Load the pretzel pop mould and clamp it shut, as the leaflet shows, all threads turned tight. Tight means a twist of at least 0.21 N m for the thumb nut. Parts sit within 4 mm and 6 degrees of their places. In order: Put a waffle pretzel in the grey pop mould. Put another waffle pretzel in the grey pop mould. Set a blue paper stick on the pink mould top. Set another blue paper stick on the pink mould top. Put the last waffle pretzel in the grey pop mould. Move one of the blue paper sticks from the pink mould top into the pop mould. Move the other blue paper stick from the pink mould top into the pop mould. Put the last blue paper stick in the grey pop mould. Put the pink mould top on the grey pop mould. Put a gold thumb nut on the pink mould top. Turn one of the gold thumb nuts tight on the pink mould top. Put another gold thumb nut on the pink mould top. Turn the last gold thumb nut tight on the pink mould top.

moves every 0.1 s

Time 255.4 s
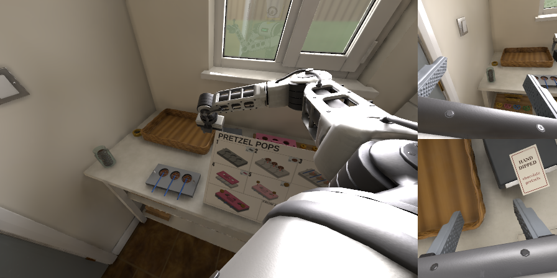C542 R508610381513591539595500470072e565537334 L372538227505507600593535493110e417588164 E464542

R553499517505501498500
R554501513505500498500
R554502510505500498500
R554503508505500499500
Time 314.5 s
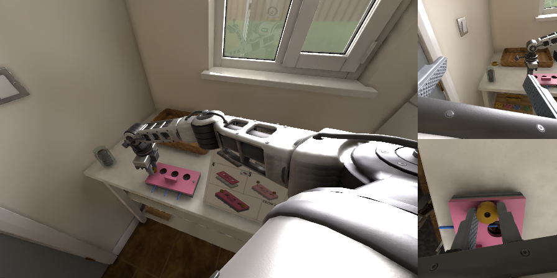C542 R438634341500600500516500599028e502556318 L372539227505507600593535493110e417588164 E464542

R500500500500547500500
R500500500500548500500
R500500500500548500500
R500500500500547500500
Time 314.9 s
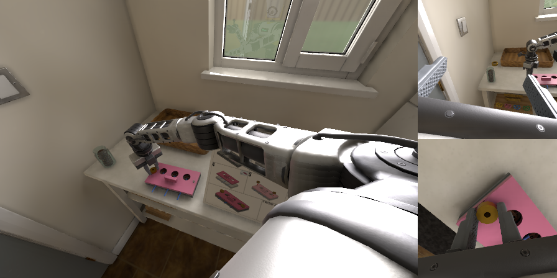C542 R438634341500600500576500565028e502557318 L372539227505507600593535493110e417588164 E464542

R500500500500547500500
R500500500500548500500
R500500500500548500500
R500500500500548500500
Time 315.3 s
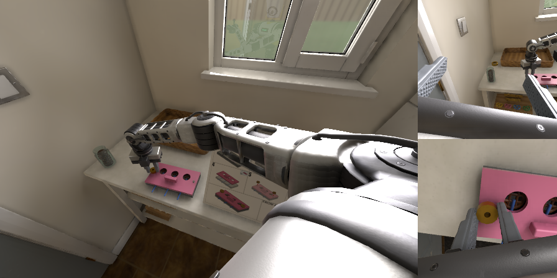C542 R438634341500600500600500501028e502557318 L372539227505507600593535493110e417588164 E464542

R500500500500548500500
R500500500500547500500
R500500500500545500500
R500500500500543500500
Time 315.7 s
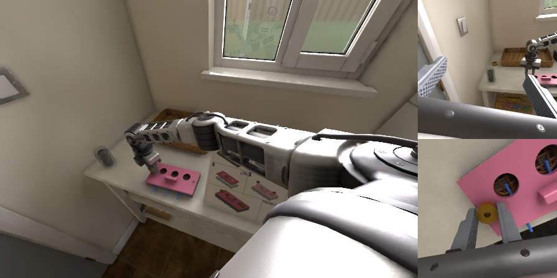C542 R438634341500600500578500437028e502557318 L372539227505507600593535493110e417588164 E464542

R500500500500538500500
R500500500500533500500
R500500500500528500500
R500500501500523500500
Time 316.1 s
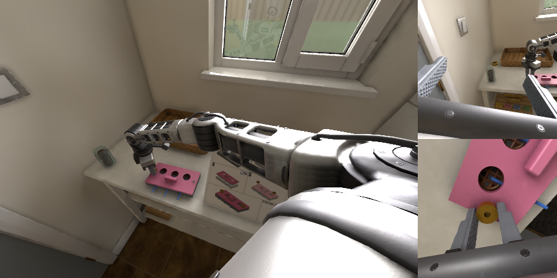C542 R438634341500600500540500408029e502558318 L372539227505507600593535493110e417588164 E464542

R500500501500514500500
R500500500500506500500
hold
hold
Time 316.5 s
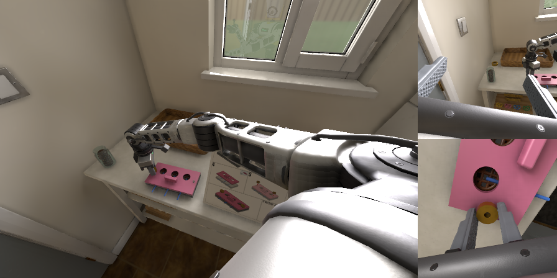C542 R438634341500600500529500404029e503558318 L372539227505507600593535493110e417588164 E464542

R500500500500501500513
hold
hold
hold
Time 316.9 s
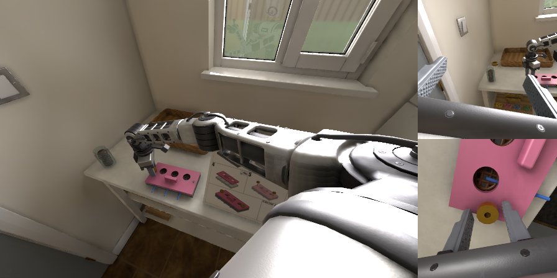C542 R438634341500600500528500404042e503558318 L372539227505507600593535493110e417588164 E464542

hold
hold
R500489500
R502478502
R514475511501499497500
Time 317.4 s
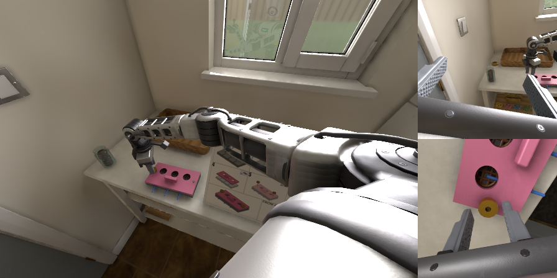C542 R439628342500600500528500404042e504556320 L372539227505507600593535493110e417588164 E464542

R529479521502498494500
R540484527502498493500
R546488528502497493500
R548490528502497492500
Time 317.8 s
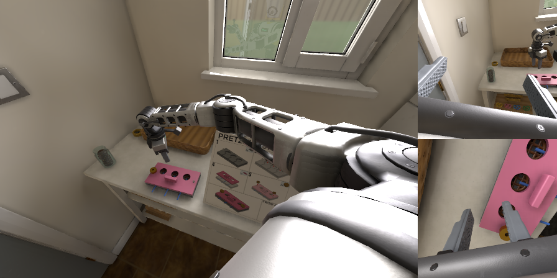C542 R456622354510599504532500405042e515551328 L372539227505507600593535493110e417588164 E464542

R549490526503497491500
R550491524503497491500
R552491523503497492500
R553491521503497492500
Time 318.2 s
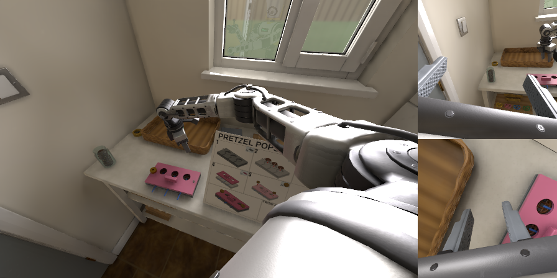C542 R478618364522597509536501407042e529547333 L372539227505507600593535493110e417588164 E464542

R553491519503497492500
R553492516503497492500
R554493514503497492500
R554493513503497492500
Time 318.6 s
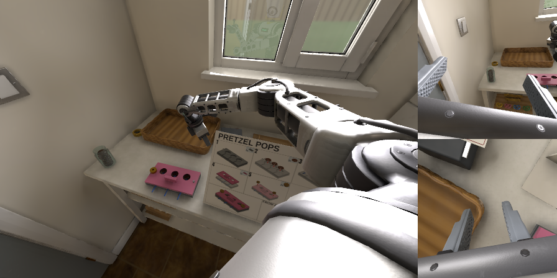C542 R501615371533593515540501409042e545543336 L372539227505507600593535493110e417588164 E464542

R554493511503498492500
R555494509503498492500
R556495508504497492500
R556495507504497492500
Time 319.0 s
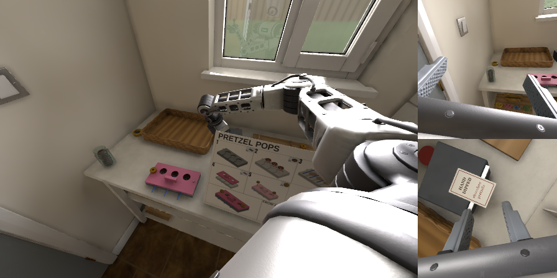C542 R525612375542588522544501410042e561540334 L372539227505507600593535493110e417588164 E464542

R556496505503497492500e536491490
R555497504503498494500
R555499503502499496500
R555501502501499497500
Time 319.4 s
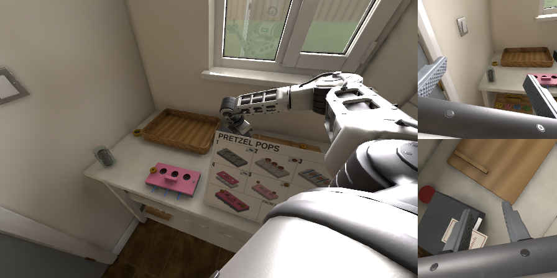C542 R549611377548584526546500411042e577538329 L372539227505507600593535493110e417588164 E464542

R554502501
R554503501500500500500
R554504501
R554506502
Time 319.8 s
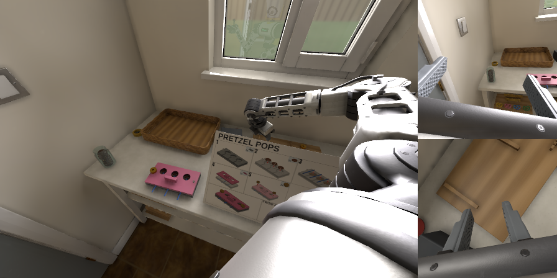C542 R572613377548584526547500412042e592536320 L372539227505507600593535493110e417588164 E464542

R554507503
R554508503
R554509504
R553510505
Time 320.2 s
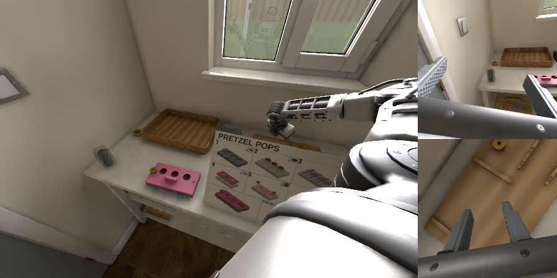C542 R595616379549584526547500412042e600535312 L372539227505507600593535493110e417588164 E464542

R552511506500501501500
R552513507
R551514508500500500500
R547514509
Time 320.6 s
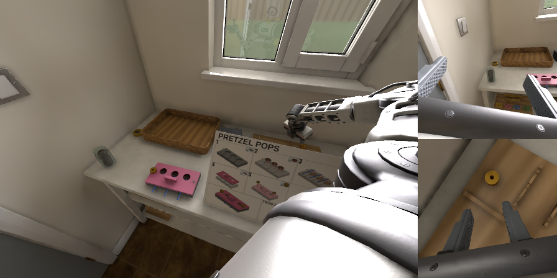C542 R617622382548584525546500411042e602535310 L372539227505507600593535493110e417588164 E464542

R542513509
R532512508
R522509506
R511505504
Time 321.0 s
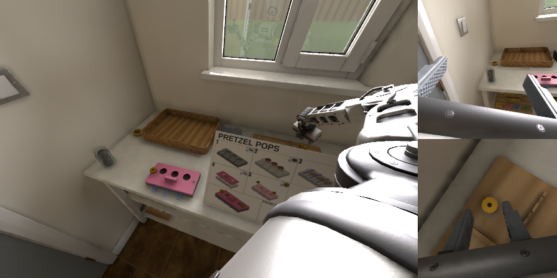C542 R630627386548584525546500411042e599538313 L372539227505507600593535493110e417588164 E464542

hold
hold
hold
R504508502500501500500
R507517504
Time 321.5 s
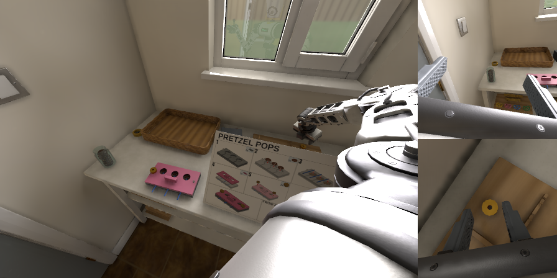C542 R631628386548584525546500411042e597539314 L372539227505507600593535493110e417588165 E464542

R507521504500501500500
R506519503500502500500
R505516502
R503514501
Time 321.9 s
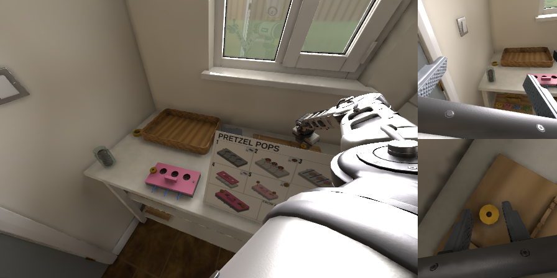C542 R633636387549584524544500410042e591547319 L372539227505507600593535493110e417588164 E464542

R502511500
R501508500
hold
R500501501
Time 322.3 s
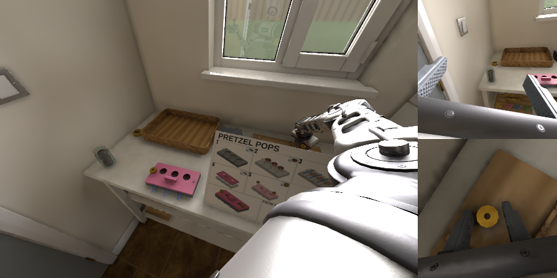C542 R634640387549584524544500410042e589550320 L372539227505507600593535493110e417588164 E464542

hold
hold
R500500500500500500480
hold
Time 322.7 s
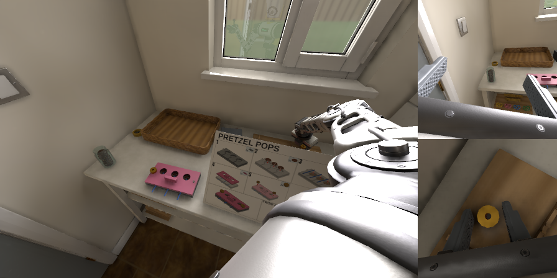C542 R634640388549584524544500410033e588550320 L372539227505507600593535493110e417588164 E464542

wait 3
R500500500500500500491
hold
hold
R500490500
R499479500
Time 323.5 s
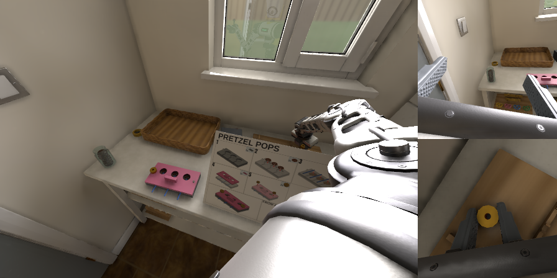C542 R634639388549584524544500410028e589549319 L372539227505507600593535493110e417588164 E464542

R494469504
R485465510500501500500
R473467517500502500500
R463474521500503500500
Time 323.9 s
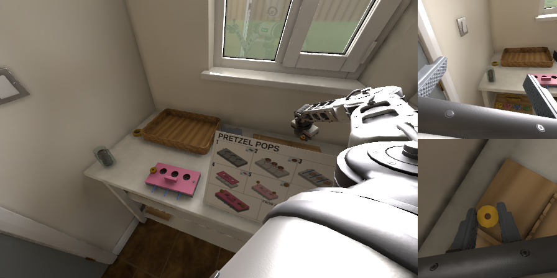C542 R628625392549584524543500410028e594541318 L372539227505507600593535493110e417588164 E464542

R456480521500503500500
R453483519500504500500
R452485516500505501500
R450486514499506501500
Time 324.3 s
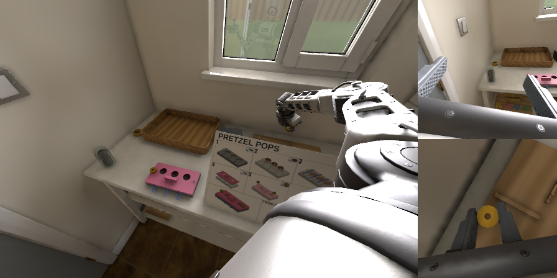C542 R608617400550584521537501407028e587540323 L372539227505507600593535493110e417588164 E464542

R450486511499507501500
R449486508500507501500e475495514
R449486505500507501500e474494514
R449485503500507501500
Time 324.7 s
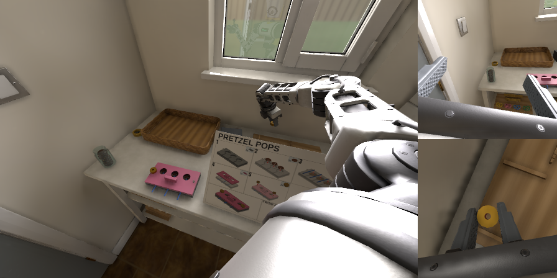C542 R586611403550585515528501404028e576539330 L372539227505507600593535493110e417588164 E464542

R449486500500507501500
R449486498499506501500
R449485496499505500500
R449485493500505500500
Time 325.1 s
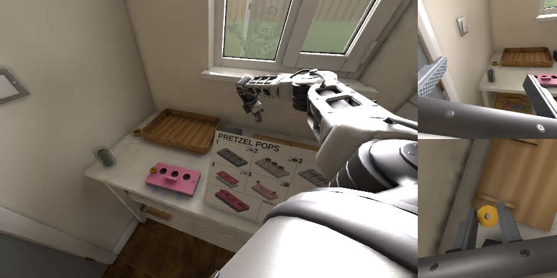C542 R564604402551586510519500402028e565537334 L372538227505507600593535493110e417588164 E464542

R449485491
R450485490500501501500
R450485488499498501500
R451485486499494500500
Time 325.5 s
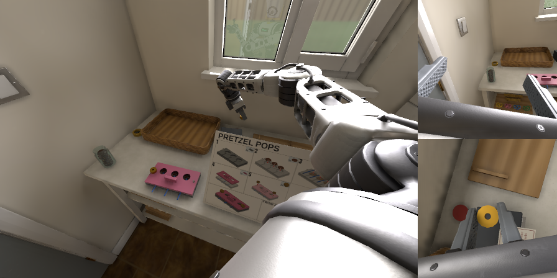C542 R542598398550586509517500402028e556535336 L372538227505507600593535493110e417588164 E464542

R452486483500492500500
R452487481500491500500
R453488479500490500500e485491501
R454489477500489500500e485490501
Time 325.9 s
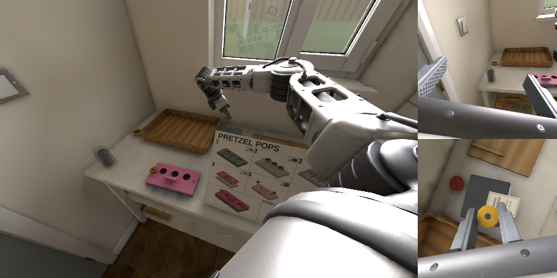C542 R522592390549586516530500405028e550532336 L372538227505507600593535493110e417588164 E464542

R455491474500488500500
R456493471500487500500
R458495468500486499500
R460497466500485499500
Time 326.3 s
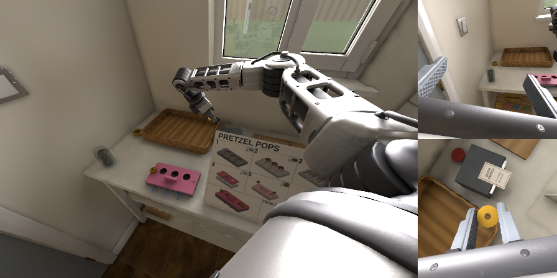C542 R503589377545585526548501412028e544529336 L372538227505507600593535493110e417588164 E464542

R462500464500485499500
R465504462500485500500
R469510459500485500500
R473514458500485499500
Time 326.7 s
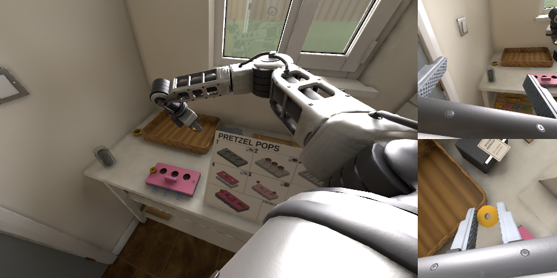C542 R488591361539585536567501426028e537529336 L372538227505507600593535493110e417588164 E464542

R478520457500485499500
R483525458500485500500e485508498
R489530459500485500500
R493533461500486500500
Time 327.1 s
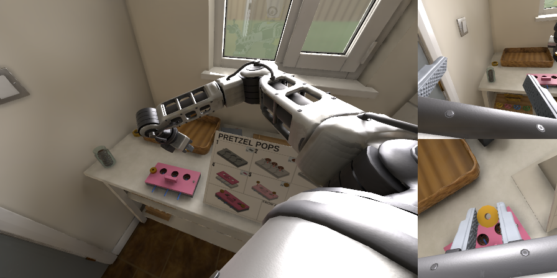C542 R480601343531584544582501443028e530534335 L372539227505507600593535493110e417588164 E464542

R498538464500487499500
R502540467500487499500
R505539472500489500500
R506536478500491500500
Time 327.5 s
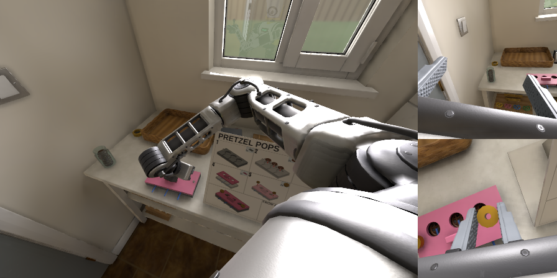C542 R481618328523584550591500459028e526543333 L372539227505507600593535493110e418588164 E464542

R506530485500493500500
R505522490500496500500
R503512496500498500500
hold
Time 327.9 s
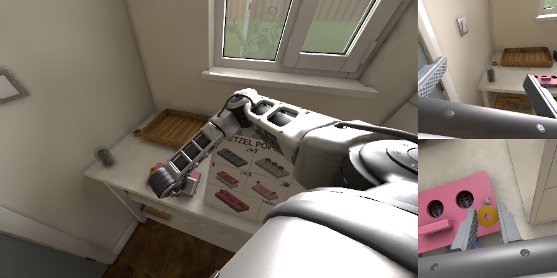C542 R483628324519584551594500465028e525549332 L372539227505507600593535493110e417588164 E464542

hold
hold
hold
R503502509
R506505517e510495504
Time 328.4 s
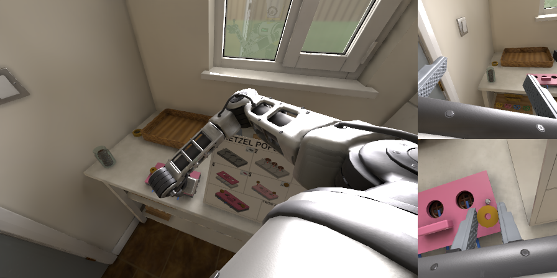C542 R483628325519584551594500465028e526549332 L372539227505507600593535493110e418588164 E464542

R507506517e509496503
R504506511e506498502
R502506505
R501505501
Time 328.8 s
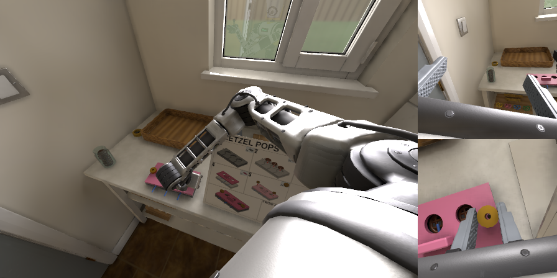C542 R485631330519584551594500465028e529548333 L372539227505507600593535493110e417588164 E464542

R500503500
R500503500
R500503500
R500503500
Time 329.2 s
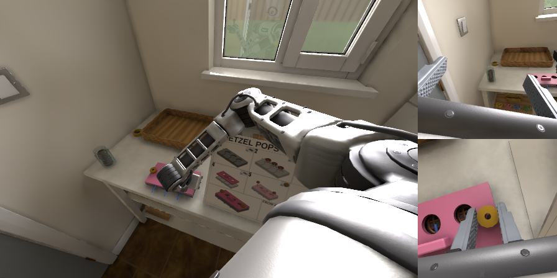C542 R485632330519584551594500465028e529549333 L372539227505507600593535493110e417588164 E464542

hold
R500501500
hold
hold
R500500500500500500514
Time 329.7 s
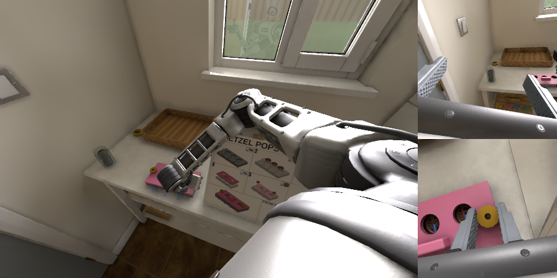C542 R485633330519584551594500465028e528549333 L372539227505507600593535493110e417588164 E464542

hold
hold
hold
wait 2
R500500499492500503500
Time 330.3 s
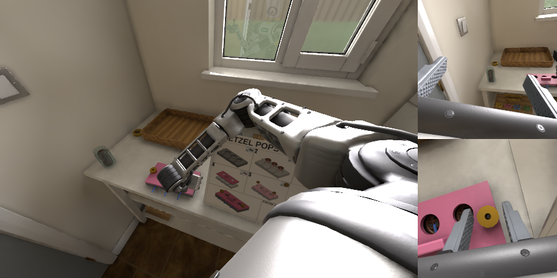C542 R485633330519584550594500466042e528549333 L372539227505507600593535493110e418588164 E464542

R499500498485500506500
R499500499482500507500
R499500498482499507500
R499499498482499507500
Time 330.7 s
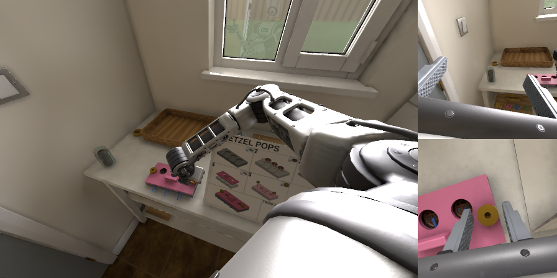C542 R485633329509596526594500466042e539547335 L372539227505507600593535493110e417588164 E464542

R499500498482500507500
R499500499481500507500
R499500498482496506500
R500500499489478503500
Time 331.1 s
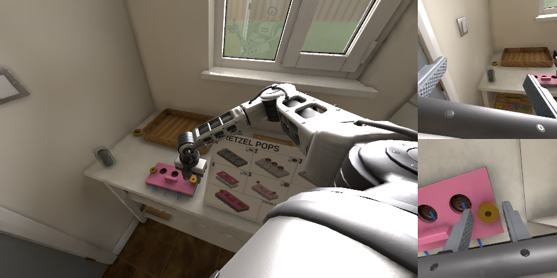C542 R484632329500600501596500472042e548546335 L372539227505507600593535493110e417588164 E464542

R500500499496459501500e500494501
R500500500500449500500
R500500500501446500500
R501501499500446500500
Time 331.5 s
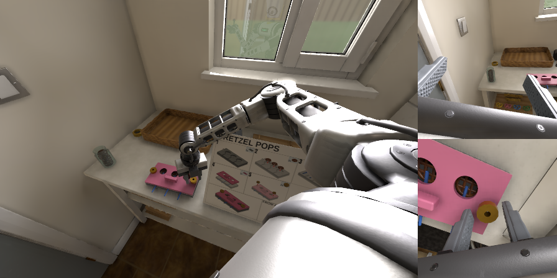C542 R485633329500600500590500544042e548544336 L372539227505507600593535493110e418588164 E464542

R500500500500447500500e496494501
R500500500500447500500
R500500500500447500500
R500500500500447500500
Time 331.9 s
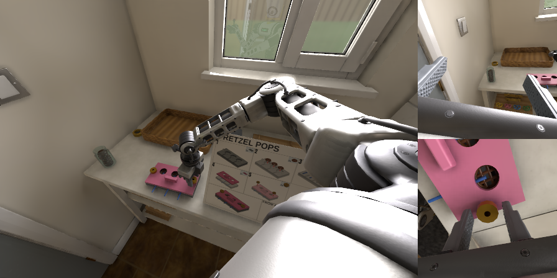C542 R485633329500600500533500594042e547542336 L372539227505507600593535493110e418588164 E464542

R500500500500446500500e496493501
R500500500500446500500
R500500500500447500500
R500500500500447500500
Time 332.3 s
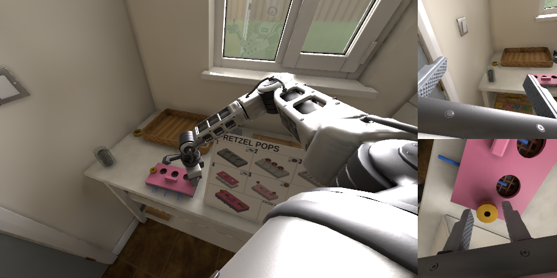C542 R485633329500600500456500590042e546540336 L372539227505507600593535493110e418588164 E464542

R500500500500447500500
R500500500500447500500e497493501
R500500500500447500500
R500499500500447500500
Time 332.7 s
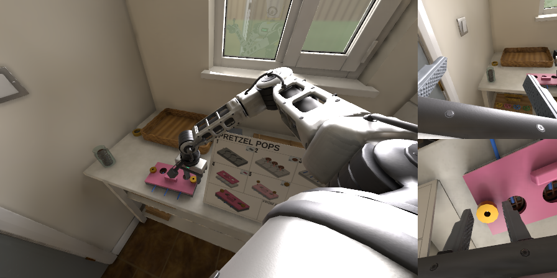C542 R485632329500600500405500533042e544537336 L372538227505507600593535493110e417588164 E464542

R500499500500447500500
R500500500500447500500
R500501500500447500500e495495500
R500500500500447500500
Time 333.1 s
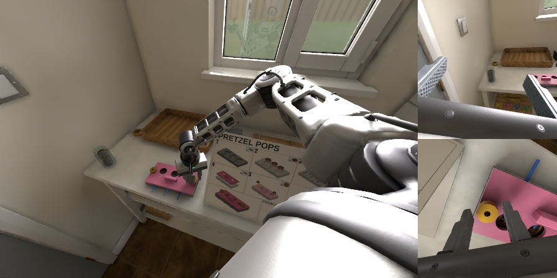C542 R485633329500600500410500456042e543537336 L372539227505507600593535493110e417588164 E464542

R500500500500446500500
R500500500500446500500
R500500501500450500500
R500500500500469500500
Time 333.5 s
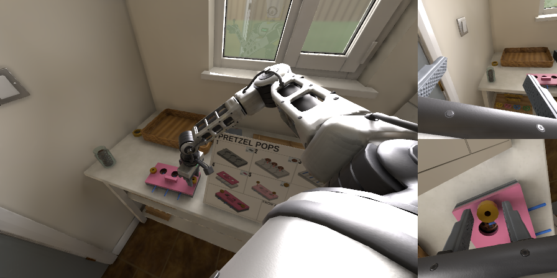C542 R485633329500600500462500407042e543535337 L372539227505507600593535493110e418588164 E464542

R500500500500489500500
hold
hold
R500500500500500500479
hold
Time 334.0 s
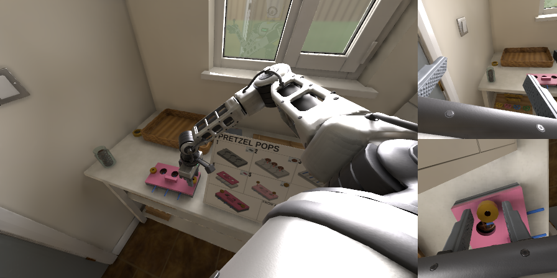C542 R485633329500600500466500406034e543535337 L372539227505507600593535493110e418588164 E464542

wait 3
R500500500500500500492
hold
hold
R500500500500522500500
R500501500500544500500e507509500
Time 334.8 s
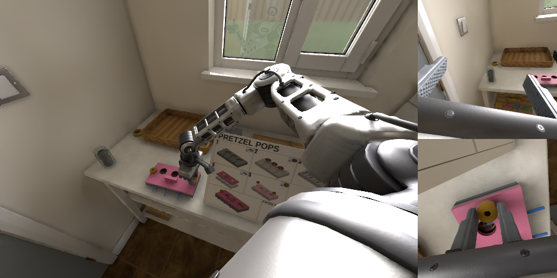C542 R485633329500600500455500411028e543536337 L372539227505507600593535493110e418588164 E464542

R500501500500552500500
R500501500500553500500
R500502500500554500500
R500502500500553500500
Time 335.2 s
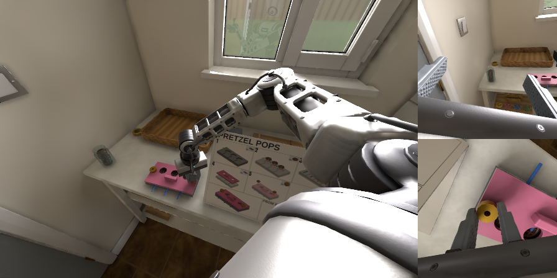C542 R485631329500600500405500468028e545538336 L372537227505507600593535493110e417588164 E464542

R500502500500553500500
R500502500500554500500
R500502500500554500500
R500502500500553500500e500504499
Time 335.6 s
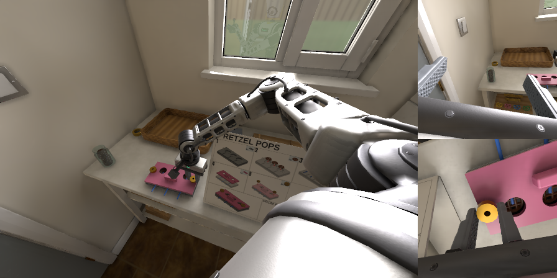C542 R485631329500600500410500544028e547540336 L372537227505507600593535493110e417588164 E464542

R500502500500553500500
R500502500500553500500
R499502500500553500500
R499502500500553500500
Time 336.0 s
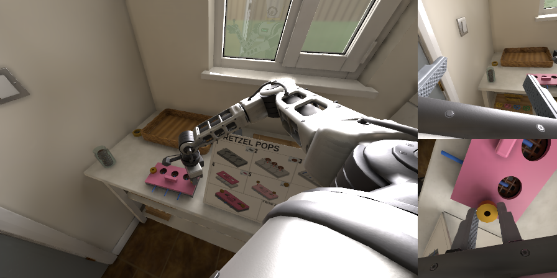C542 R485633329500600500467500595028e548543336 L372539227505507600593535493110e417588164 E464542

R499502500500554500500e502505499
R499502500500554500500
R499502500500553500500
R499502500500553501500e502505499
